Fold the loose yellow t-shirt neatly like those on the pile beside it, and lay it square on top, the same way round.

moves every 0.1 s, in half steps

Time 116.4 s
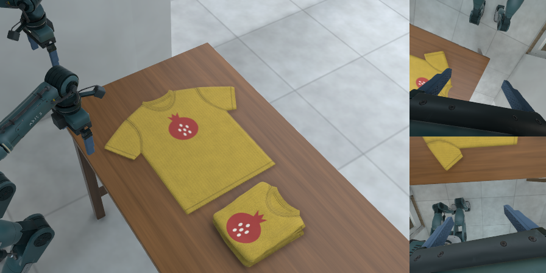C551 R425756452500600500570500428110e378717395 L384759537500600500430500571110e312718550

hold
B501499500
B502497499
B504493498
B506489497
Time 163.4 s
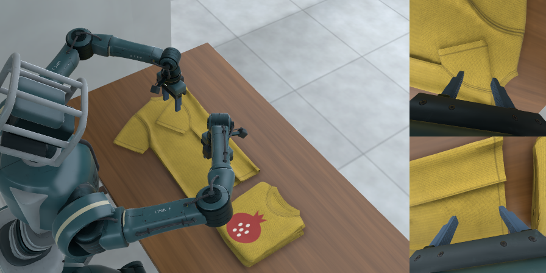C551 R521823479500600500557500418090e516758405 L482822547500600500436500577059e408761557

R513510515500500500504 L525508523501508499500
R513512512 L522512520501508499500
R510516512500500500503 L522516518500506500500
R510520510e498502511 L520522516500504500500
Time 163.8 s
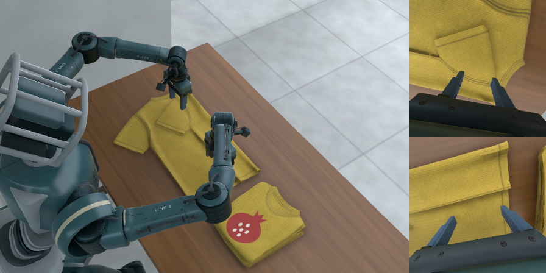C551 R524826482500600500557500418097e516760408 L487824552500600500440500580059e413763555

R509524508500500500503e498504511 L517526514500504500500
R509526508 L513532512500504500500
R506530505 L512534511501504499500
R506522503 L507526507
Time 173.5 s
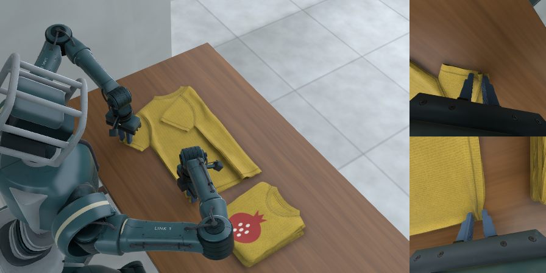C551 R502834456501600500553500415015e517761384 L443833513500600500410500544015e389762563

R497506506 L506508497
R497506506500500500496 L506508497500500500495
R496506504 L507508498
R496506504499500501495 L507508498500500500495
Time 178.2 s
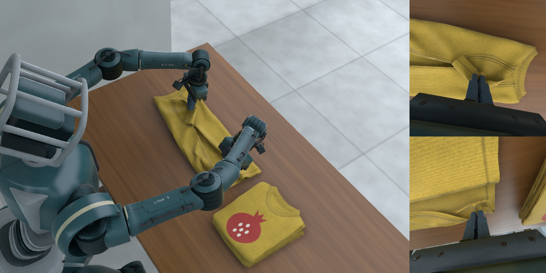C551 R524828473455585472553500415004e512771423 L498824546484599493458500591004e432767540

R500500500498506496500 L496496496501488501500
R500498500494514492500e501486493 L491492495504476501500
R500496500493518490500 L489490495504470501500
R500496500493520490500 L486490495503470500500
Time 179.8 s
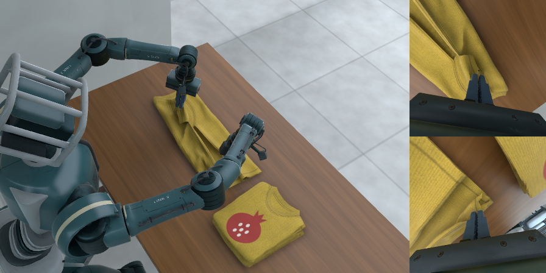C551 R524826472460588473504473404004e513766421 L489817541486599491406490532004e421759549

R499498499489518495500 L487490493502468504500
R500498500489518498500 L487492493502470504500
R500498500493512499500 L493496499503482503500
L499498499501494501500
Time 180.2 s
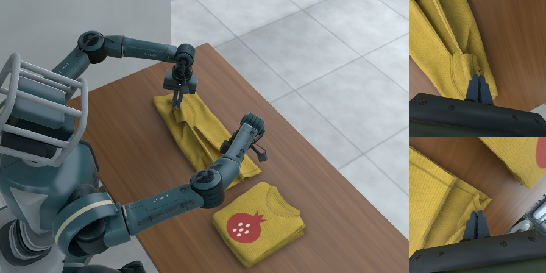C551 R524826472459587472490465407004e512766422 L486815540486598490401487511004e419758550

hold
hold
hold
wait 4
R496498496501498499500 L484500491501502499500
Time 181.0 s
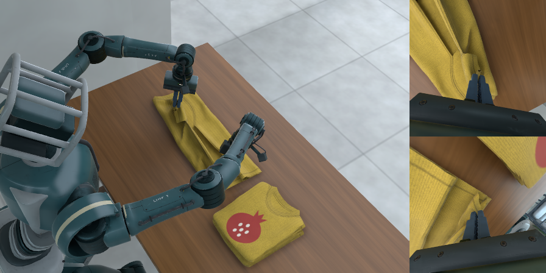C551 R524826472459587472490465407004e512766422 L486815540486598490401487510004e419758550

R488496492504498496500 L468498478503504497500
R484494488505496494500e510480469 L462496473503506494500
R484494488504496496500e506478470 L464496474503506494500
R484496491504498496500 L464498474501506496500
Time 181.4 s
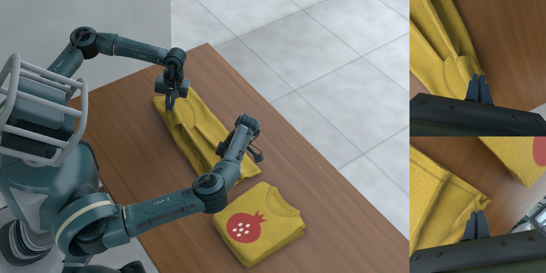C551 R521825470462589474491468406004e514762416 L479815535489599493401490514004e412757554

R484496491504498496500 L465498473501506496500
R485494489504496496500 L465498473501506496500
R484494488506496497500 L464498474503506497500
R483494489506496497500 L464498474503506497500
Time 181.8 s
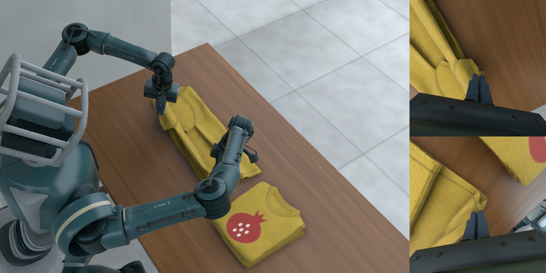C551 R518824468466591476493472404004e515760410 L471814529492600495402493518004e405756557

R484496488504498496500 L462498473503506494500e469490510
R484496491504498496500 L462498473503506494500e471488508
R487494491506496497500 L465498476501506496500
R491496495 L480498487
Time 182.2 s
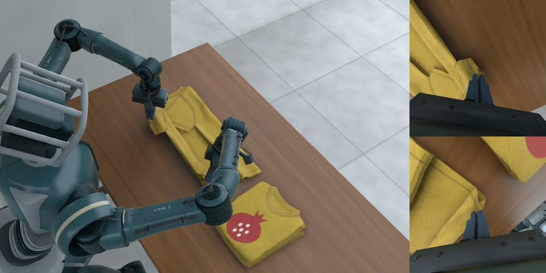C551 R515823466469592478494475403004e516758405 L464814524495600497403496522004e399754559

L494500495
hold
hold
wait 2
L503500503
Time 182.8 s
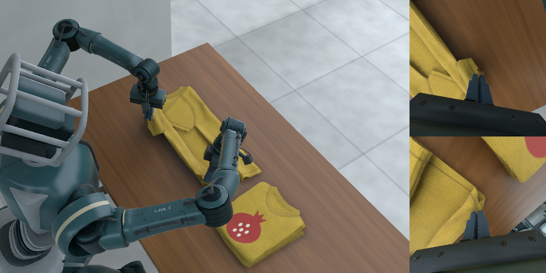C551 R514822465469593479495476403004e516758404 L463814523496600497403496523004e399754559

R506500503494506503500 L515500511497496503500
R513502507489510506500 L528500520496492507500
R514504508488512507500 L535502524495492509500
R513504507488512507500 L535502524495492509500
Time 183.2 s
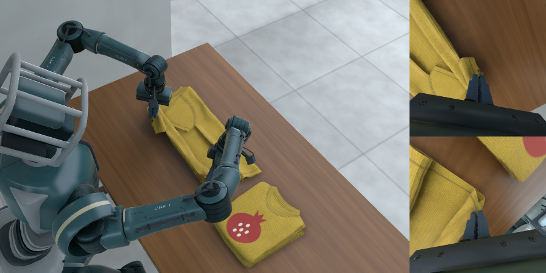C551 R516823466465591476491471405004e515759409 L467814526492600494402493520004e403755558

R513502507489510506500 L533502523496490510500
R512504508489510506500 L532502522496490510500
R510504507490510505500 L532504522495492509500
R509504505492508503500 L529504522495492509500
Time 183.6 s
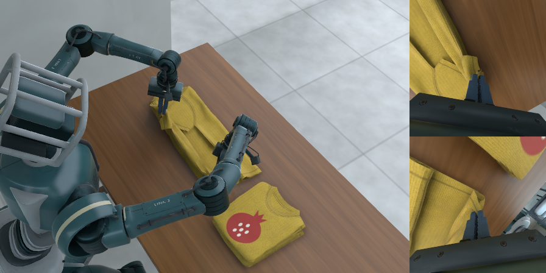C551 R518823468459586471485462409004e514762415 L474814531485598490402487513004e410757555

R510504504492508503500 L528506520496492510500
R510506504492508503500 L529508519496492510500
R509506505492506503500 L527512517495492511500
R509508505493506504500 L525512518495492511500
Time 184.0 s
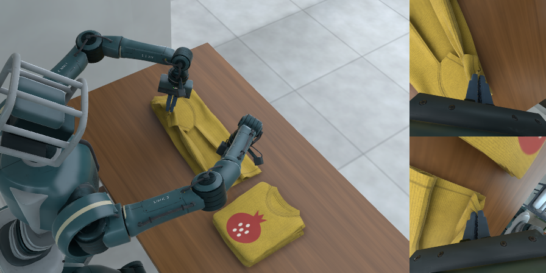C551 R521824469455583468480456413004e513765420 L481816535478596484403479508004e418759551

R509508505494506503500 L525514518496492510500
R507508504494506503500 L522514515496492510500
R504504501 L513508509
hold
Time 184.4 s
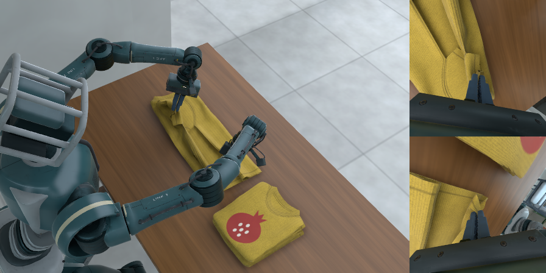C551 R522826470451581467478452415004e512767424 L485819539472594480404472503004e425762546

hold
hold
hold
hold
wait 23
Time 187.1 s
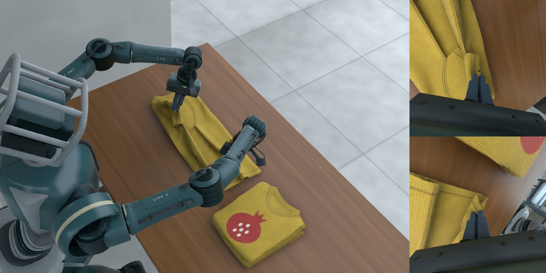C551 R522826470451581467478452415004e512767424 L485819539472594481404473504004e425762546

R504500504 L506500505
R509502508 L515500511
R509502508 L516502512
R509502508 L513502509
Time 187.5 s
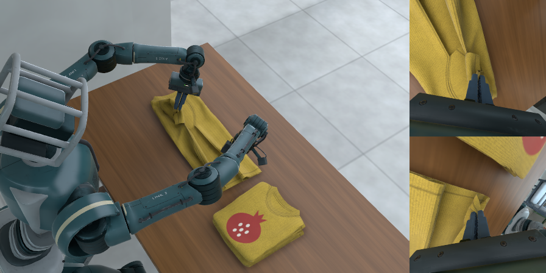C551 R524826471451581467478452415004e510768427 L487819540472594480404472504004e428763544

R509500505 L510500507501500501500
R507500504500500500505 L509500505
R506500503 L504500504
R506502503499500499511 L503500503
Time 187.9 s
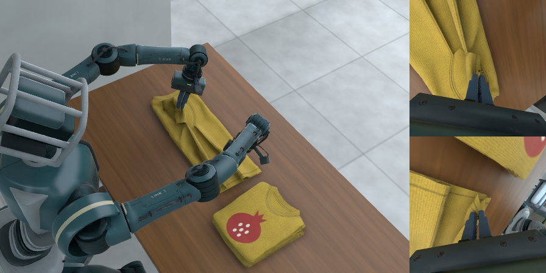C551 R525826472451581467478452415007e509770429 L489819542472594481404472503004e430763542

R504502501
R506500500500500500510 L501502501
R510498501 L500500503
R514498502500500500504 L502500504
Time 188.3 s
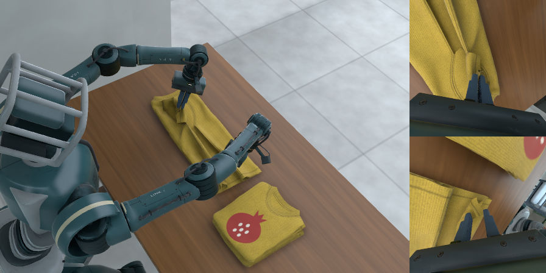C551 R526826472452581467478452415026e508771432 L489819542472594481404472504004e431764542

R514500502499500501500 L500500506
R514496502500500500500 L497500506
R510486501503498497500 L499500507
R506480497507494496504 L499498507
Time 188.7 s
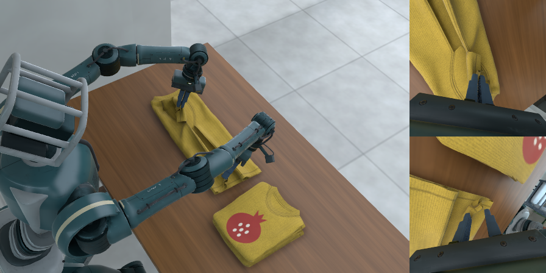C551 R529825473452581467478452415030e505770436 L489819543472594481404472504004e431764542

R504472496512490493500e523446458 L500498506
R504462496515488490500e520434450 L499498507
R501452496519484488500 L499498507
R501452496522482488500 L499498507
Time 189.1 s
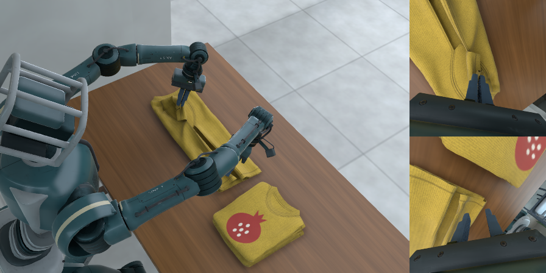C551 R530819472459587471482461410034e509758426 L489818545472594481404472504004e431764542

R500468497515488492500
hold
hold
hold
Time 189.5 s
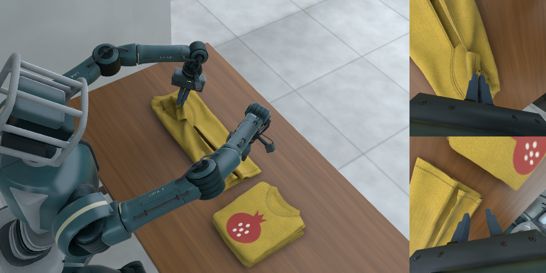C551 R530813471465591476488470405034e510753421 L489818545472594481404472503004e431764542

hold
hold
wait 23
L503502506
L509506511
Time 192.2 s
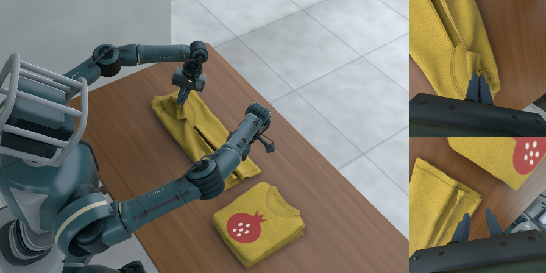C551 R530813471465591476487470405034e510753421 L489818546472594481404472503004e431764541

L510506510501500499500
L510504507501500496510
L507502507501500496504
L506502505503500497508
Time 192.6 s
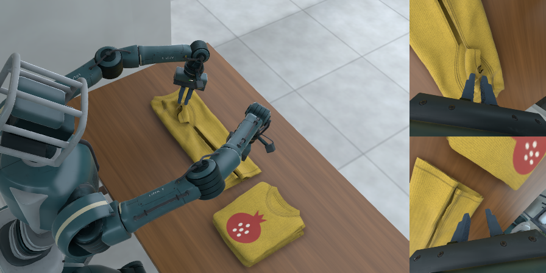C551 R530813471465591476487470405034e510753421 L491819548474595482403474503010e433765540

L506500503503500497500
L506500503504500496515
L510502507504500493500
L516502512507500490505
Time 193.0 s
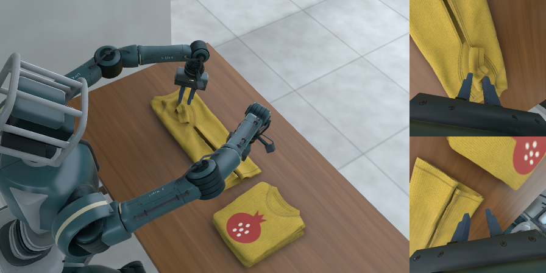C551 R530813471465591476487470405034e510753421 L493820549477596484403477503023e432764540

L522502515508500488500
L523500516508500488500
L523496516508500488500
L522490518509500487500
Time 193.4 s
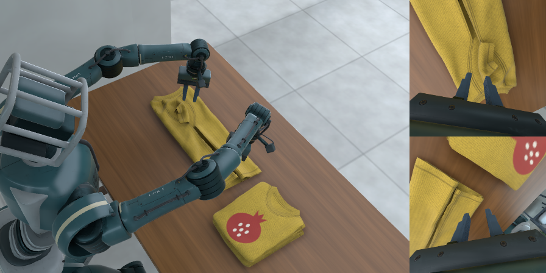C551 R530813471465591476487470405034e510753421 L498819552486599491401486502028e433764540

L519484515509500487500
L513478512508498488504
L503470508507500490500
L493462504507500490500
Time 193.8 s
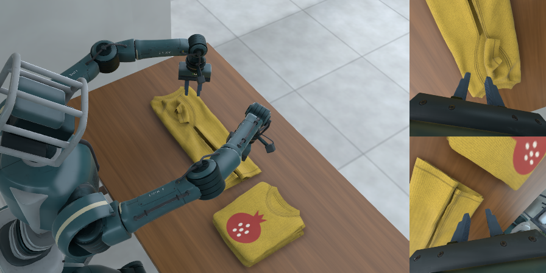C551 R530813471465591476488470405034e510753421 L500815555494600496400494501032e430760542

L482452499507500490500e456460530
L477448495505500491500
L483466495503500494500
L493490499501500499503
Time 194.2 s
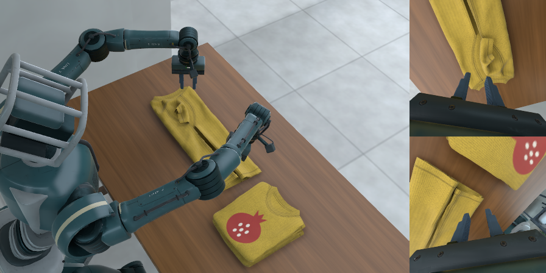C551 R530813471465591476487470405034e510753421 L496806554500600500400500501032e422753547

hold
hold
hold
hold
L488504489503514500500
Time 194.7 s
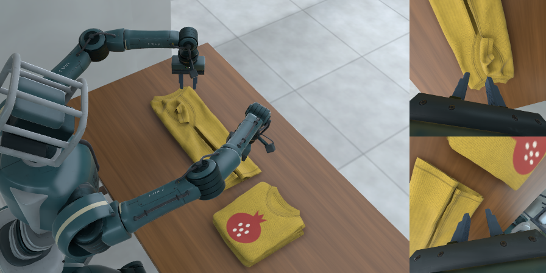C551 R530813471465591476487470405034e510753421 L496806554500600500400500501035e422753547

L477506478504530498503
L472508474504534498500
L474512475506534500500
L475516477506534500500
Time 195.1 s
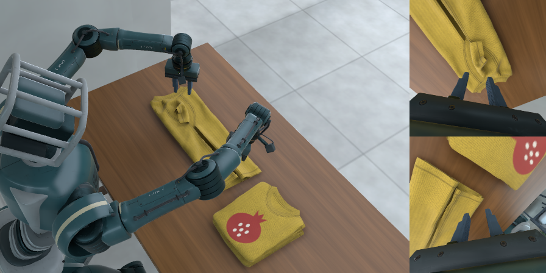C551 R530813471465591476487470405034e510753421 L491808549501600504403500524038e416752551

L477516478504532498500
L478518480504530498500
L480520481506530497500
L482522484506530497500
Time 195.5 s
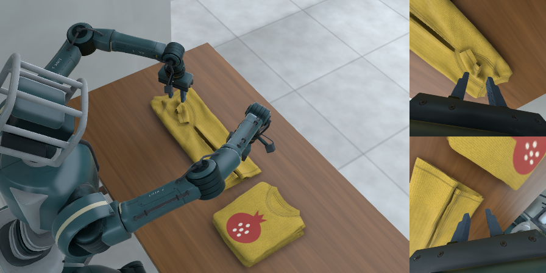C551 R530813471465591476487470405034e510753421 L487811545503600507410500543038e410753554

L484522485504528498500
L487522485504526498500
L487524485504528498500
L487528488504528496500e485502508
